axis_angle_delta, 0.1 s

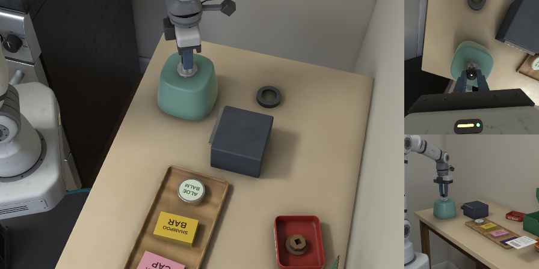R 493 13 138, 1 0 -100, -4 -100 0, 22. Camera 347 -834 1077, 12 56 -82, 98 -20 0

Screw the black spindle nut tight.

position: 0.1 0.0 0.0; rotation: 0.02 0.00 -1.00 28.5; gripper: 0.0
